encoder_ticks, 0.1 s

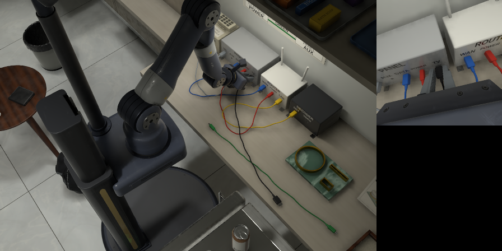R joints -9 57 111 6 -39 -1, 556 69 55, 77 6 -64, 8 -100 -1, 19. Torso joints 536. Camera -165 -816 1418, 24 51 -83, 84 -54 -9
1941,2701,3309,2114,1608,2037,19,536

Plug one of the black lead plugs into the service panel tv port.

1942,2708,3291,2115,1609,2034,0,535
